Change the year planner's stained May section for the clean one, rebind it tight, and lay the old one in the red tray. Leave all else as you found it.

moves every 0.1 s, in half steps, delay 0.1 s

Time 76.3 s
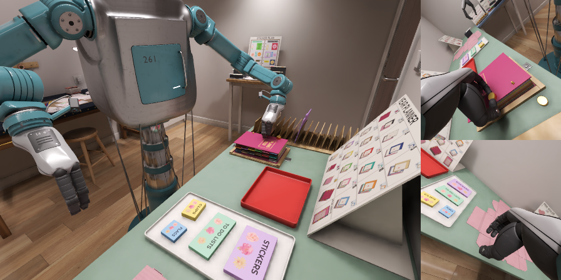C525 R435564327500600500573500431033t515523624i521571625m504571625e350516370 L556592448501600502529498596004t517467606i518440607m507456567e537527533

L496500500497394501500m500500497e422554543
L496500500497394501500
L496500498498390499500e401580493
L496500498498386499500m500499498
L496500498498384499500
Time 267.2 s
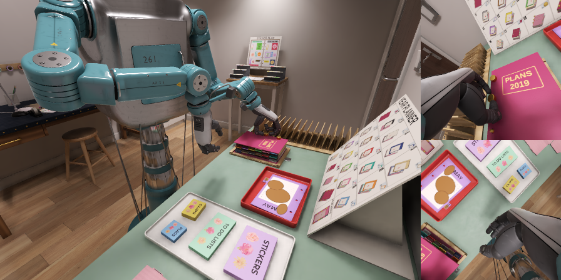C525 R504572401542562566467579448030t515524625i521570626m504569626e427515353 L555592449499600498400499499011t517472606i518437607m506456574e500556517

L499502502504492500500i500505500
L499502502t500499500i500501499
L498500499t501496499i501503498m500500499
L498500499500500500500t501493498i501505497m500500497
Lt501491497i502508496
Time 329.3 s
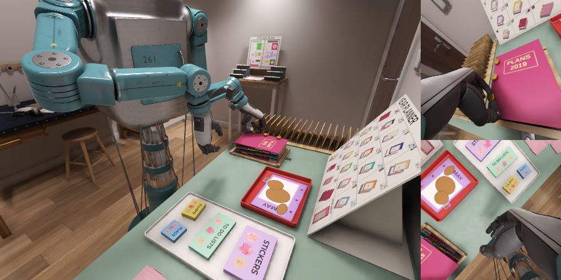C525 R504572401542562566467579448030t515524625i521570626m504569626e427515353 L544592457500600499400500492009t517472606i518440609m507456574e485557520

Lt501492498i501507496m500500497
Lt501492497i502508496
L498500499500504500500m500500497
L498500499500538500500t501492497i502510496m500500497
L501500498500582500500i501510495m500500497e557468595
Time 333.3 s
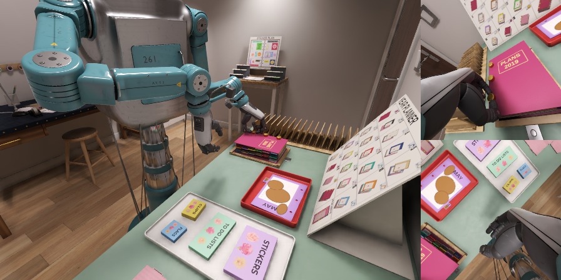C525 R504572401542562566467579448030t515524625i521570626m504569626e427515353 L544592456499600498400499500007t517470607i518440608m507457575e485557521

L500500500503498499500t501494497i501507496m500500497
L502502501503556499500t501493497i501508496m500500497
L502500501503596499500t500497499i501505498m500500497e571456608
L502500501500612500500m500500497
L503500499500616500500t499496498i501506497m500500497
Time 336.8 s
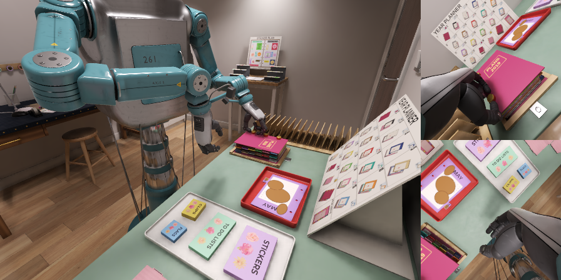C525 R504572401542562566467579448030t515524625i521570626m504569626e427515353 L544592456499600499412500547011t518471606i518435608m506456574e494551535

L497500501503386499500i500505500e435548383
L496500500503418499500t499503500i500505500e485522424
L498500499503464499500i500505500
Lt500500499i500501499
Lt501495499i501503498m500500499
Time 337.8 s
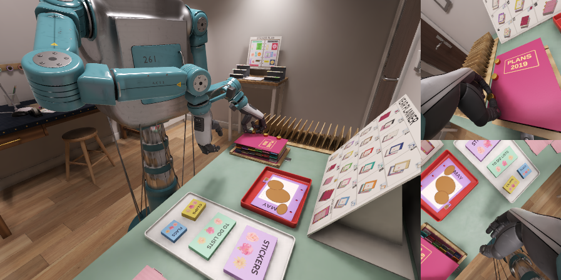C525 R504572401542562566467579448030t515524625i521570626m504569626e427515353 L544592456500600500400500492005t518468605i518440607m506456570e486557519

L500500500500558500500t501486493i503516491m500500497
L501500498500596500500t500490496i503513494m500500497e570456610
L502500496500612500500t500491496m500500497
L500500496500616500500t500488494i500514492m500500497
L498502495499616502500t501486493i500516491
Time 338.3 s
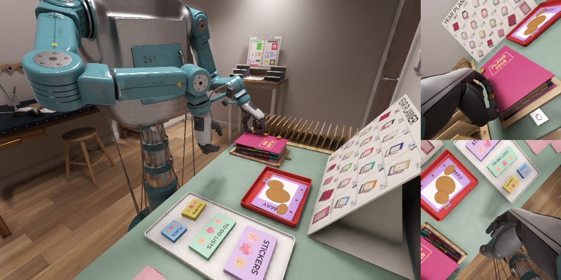C525 R504572402542562566467579448030t515524625i521570626m504569626e427515353 L544592456501600501425500566004t518467606i521440608m506456565e505544542

L497502496499612502500t502484491i501518489m500499498
L499502497499602502500t503482489i504519487
L499502497499596502500t503481489i505520486
L501502498501590503500i504520486
L501502498500584500500
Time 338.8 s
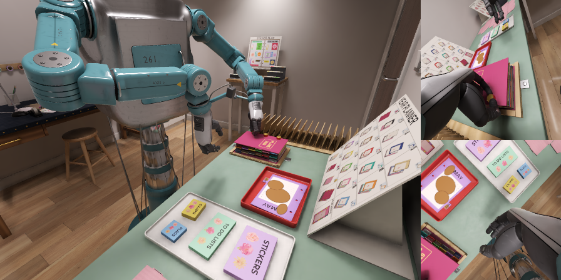C525 R504572401542562566467579448030t515524625i521570626m504569626e427515353 L544592456500600500509500600005t519468606i518440608m506455563e534521545

L501502498500588500500
L499502497500600500500
L499502497500610500500
L497500496500614500500
L497500496502616501500
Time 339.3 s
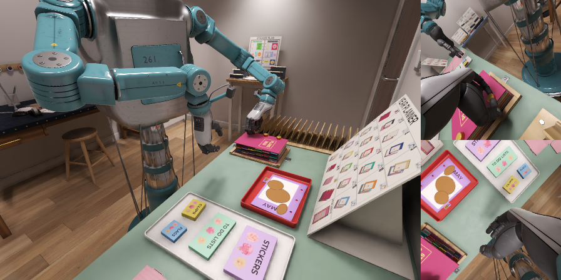C525 R504572401542562566467579448030t515524625i521570626m504569626e427515353 L544592456501600499584500554005t519468606i518440608m506455563e540525529

L497500496502616501500e526510397
L497500496502602501500
L499500497502562501500
hold
hold
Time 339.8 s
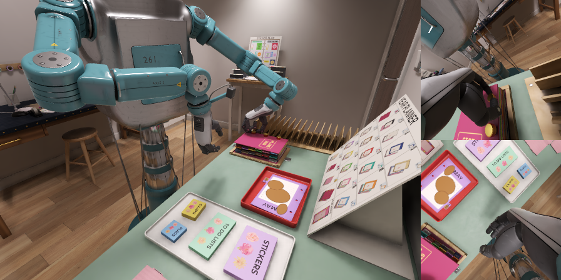C525 R504572401542562566467579448030t515524625i521570626m504569626e427515353 L543592456499600499599501489005t520467606i518440608m506455563e544526512

L499500497501498498500t499483490i504519487
L499500497501488498500t500492496i502509495
L499500497500452500500t500501500i499500500
L499500497502414501500i499499500
L501500498502396501500t500502500i500498500e485486584
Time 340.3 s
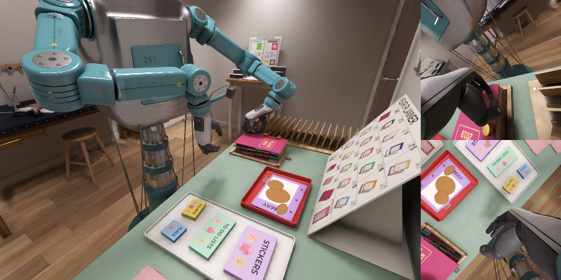C525 R504572401542562566467579448030t515524625i521570626m504569626e427515353 L543592456500600500599500513006t520468607i518440608m506455563e544526516

L500502500500392500500t500502500i500498500
L500500500500392500500t500504500i499496500
L501500503500392500500t499508500i499492499m500501505
L501500503500398500500t497506500m500502507
L499500502498406499500t498501500i500496500m500501507e470490554
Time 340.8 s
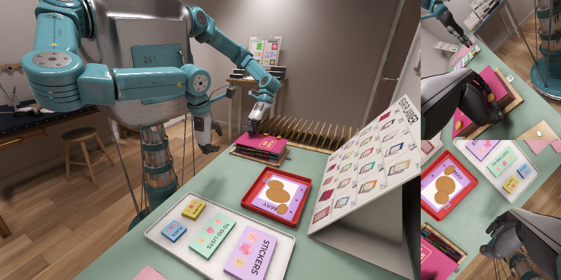C525 R504572401542562566467579448030t515524625i521570626m504569626e427515353 L544593456500600502537499593017t519477607i517432608m506457567e538519541

L496500498497410501500m500500506e441530545
L496500498497406501500i500501500e413566534
L499500502499400497500m500499503
L503502504502394496500e377602493
L506500505501390498500m500500501
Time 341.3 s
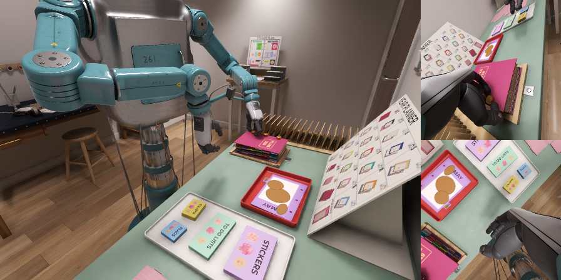C525 R504572402542562566467579448030t515524625i521570626m504569626e427515353 L543592455499600500452500588016t518475607i517432608m506456574e516536547

L505500504501388498500
L502500505503388499500t500496500i500504500
L498500504503388499500t500496498i501505498m500500499
L497500501503410499500t501489495i502511495m500500497
L496500500503452499500t501483493i503516492m500500497
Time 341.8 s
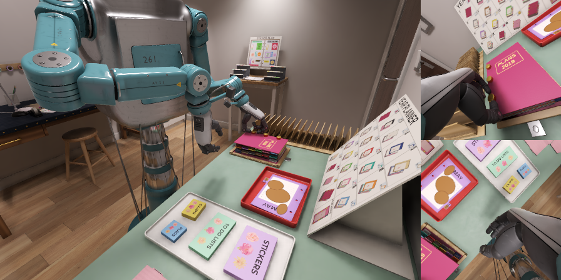C525 R504572401542562566467579448030t515524625i521570626m504569626e427515353 L544592456499600498401500512007t518469605i518438606m506457573e487556525

Lt499503502i499498502m500500501
L499502502t500502501i500500501m500500501
Lt501497498i501505498m500500499
Lt501488495i502512494m500500497
Lt502484492i503516491m500500497
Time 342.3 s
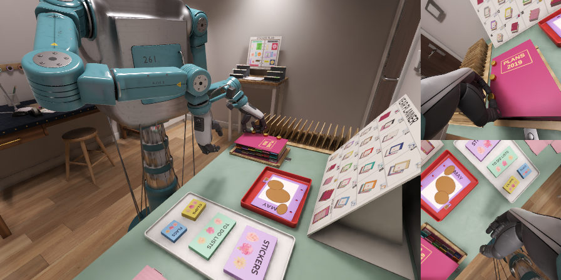C525 R504572401542562566467579448030t515524625i521570626m504569626e427515353 L544592456500600499400500506005t518468605i518439606m506457571e485557522

Lt502486493i503514492m500500497
L500500500500510500500t501487494i502514494m500500497
L501502498500534500500t501489495i502513494m500500497e531486543
L501502498500554500500t501487494i503515493m500500497
L501502498500562500500t501484492i504516491m500500497
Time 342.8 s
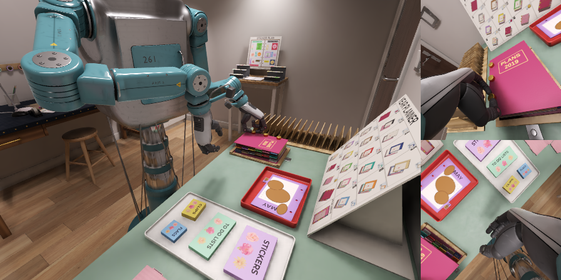C525 R504572402542562566467579448030t515524625i521570626m504569626e427515353 L544592457500600500404500526005t519468606i518439607m506457566e490554530

L501504498500564500500t500482490i503518489m500500497
L499504497500564500500t500481489i504519488m500499498
L499504497500564500500
L499504497500564500500m500499499
L499504497499552502500
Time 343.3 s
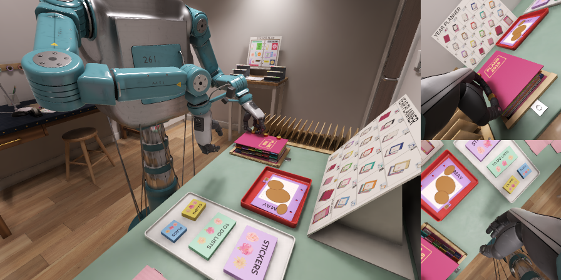C525 R504572402542562566467579448030t515524625i521570626m504569626e427515353 L544592456500600500433500574005t522468606i518440608m506456563e507542544

L499502497499528502500
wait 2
L500500500500500500500
hold
Lt496482489i504519487
hold
Lt499484490i504517488
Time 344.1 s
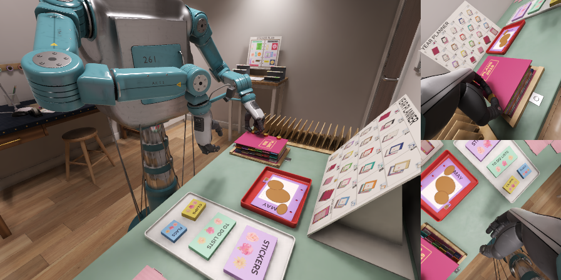C525 R504572401542562566467579448030t515524625i521570626m504569626e427515353 L544592456500600500442500582005t522467606i518440608m506455563e511539546

Lt498492496i502509495
Lt500501500i501500500
Li500499500
Lt500502500i499498500
Lt500503500i500498500
Lt500504501i500496500
Lt497506501i499493500m500501505
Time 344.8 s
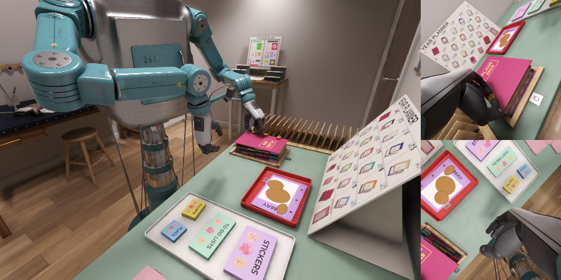C525 R504572401542562566467579448030t515524625i521570626m504569626e427515353 L544592456500600500442500582009t522470606i518438608m506455563e511539546

Lt496504500m500502507
Lm500502507
Lt498500500m500500506
L500486500500502500500t498502500i500498500m500499504
L500466500500504500500t499501500i500499500m500499503
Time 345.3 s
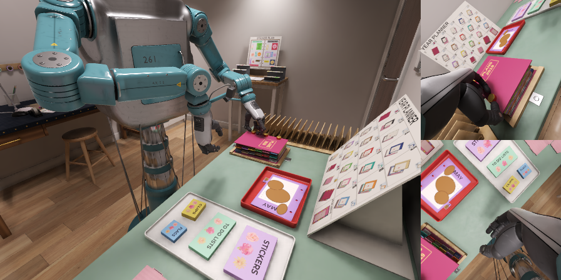C525 R504572401542562566467579448030t515524625i521570626m504569626e427515353 L544591456500600500443500582017t518475607i517431608m506457572e512539547

L511450505500508500500t499505500i500496500
L523444508500516500500t500501500i500499500
L533446514500526500500t499505500i499495500
L542448520500532500500t499502500i499499500
L545448521500532500500t499506500i499494499
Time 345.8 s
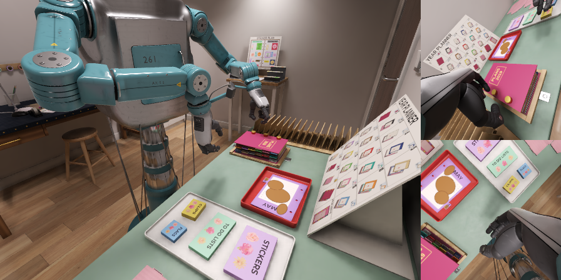C525 R504572401542562566467579448030t515524625i521570626m504569626e427515353 L551577459500600500458500591024t516481607i516426608m506456574e524525552

L545448521500532500500t500502500i500499499
L544448519499534502500t499505502i499495502
L544448519501534503500t500502502i500497502e538424504
L543450520500532500500t499505506i499494506e525446498
L540452519500530500500t499505506i499494507
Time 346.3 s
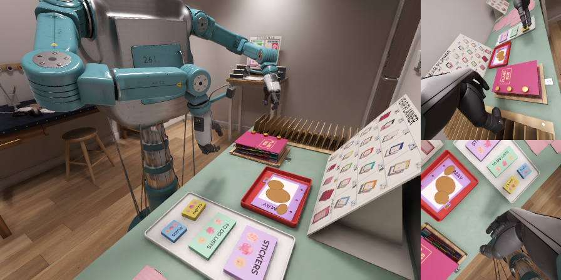C525 R504572401542562566467579448030t515524625i521570626m504569626e427515353 L562565464500600500484500599032t516485609i516421610m506456574e534506554

L525468512499522502500
L511486505t500502502
Lt500501502
hold
hold
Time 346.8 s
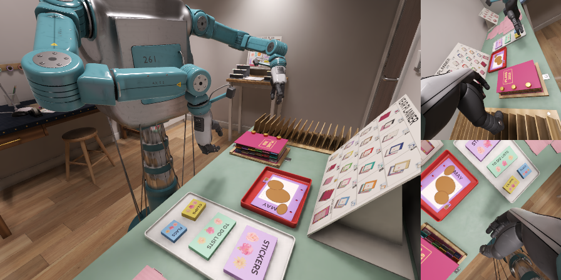C525 R504572401542562566467579448030t515524625i521570626m504569626e427515353 L566559466500600500497500600040t515490615i515415616m506456574e536502554

hold
hold
hold
L498500499
hold
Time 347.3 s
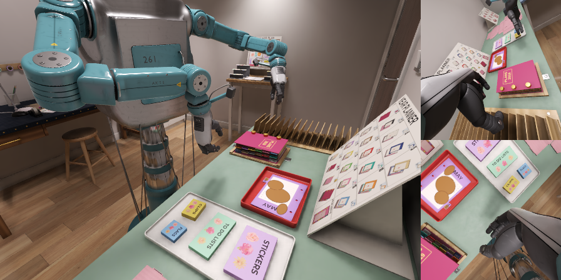C525 R504572401542562566467579448030t515524625i521570626m504569626e427515353 L566559466499600500497500600040t515491616i515415616m506456574e536502554

hold
hold
hold
hold
hold
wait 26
done
